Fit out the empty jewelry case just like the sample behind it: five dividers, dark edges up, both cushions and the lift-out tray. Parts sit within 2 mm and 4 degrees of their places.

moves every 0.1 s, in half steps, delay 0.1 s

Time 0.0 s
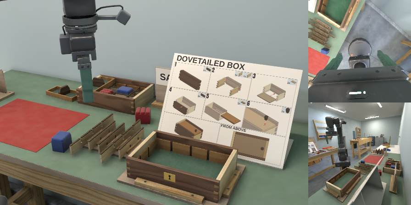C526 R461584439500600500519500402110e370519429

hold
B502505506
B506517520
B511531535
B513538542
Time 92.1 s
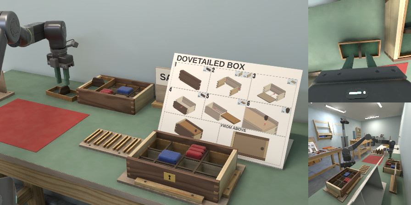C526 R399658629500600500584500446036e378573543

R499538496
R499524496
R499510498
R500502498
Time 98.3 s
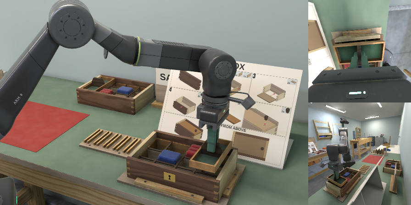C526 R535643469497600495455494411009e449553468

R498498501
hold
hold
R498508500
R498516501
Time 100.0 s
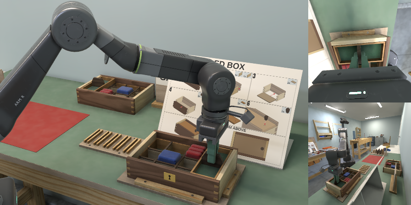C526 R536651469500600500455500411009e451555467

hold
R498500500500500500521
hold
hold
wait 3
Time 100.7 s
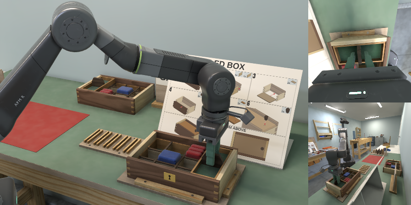C526 R536652469500600500455500411030e451555467

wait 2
R498492500500500500503
R498484500500500500518
R498462500
R494442501500500500529
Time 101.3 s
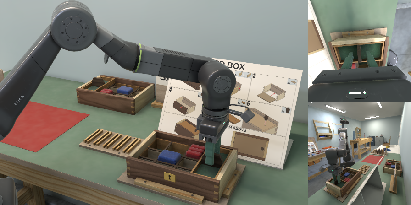C526 R536648469500600500455500411048e450554467

R480428497
R464426496500500500523
R442430492
R424440490500500500517
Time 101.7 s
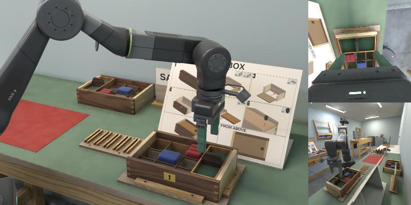C526 R529633468500600500455500411092e441545465

R422450490
R434462491
R458476494
R480488497
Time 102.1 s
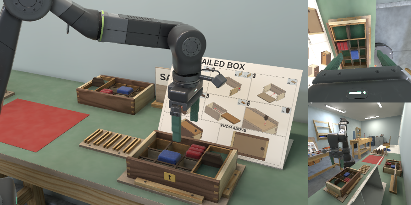C526 R516625466500600500455500411107e428535462

R492496498
hold
hold
hold
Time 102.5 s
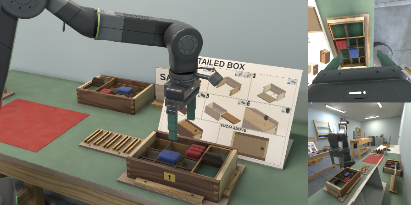C526 R515624466500600500455500411107e428535462

hold
hold
hold
hold
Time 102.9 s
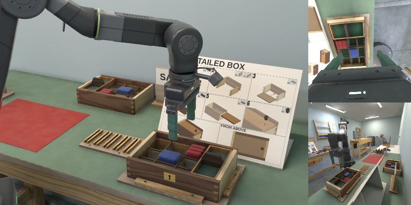C526 R515624466500600500455500411107e428535462

done
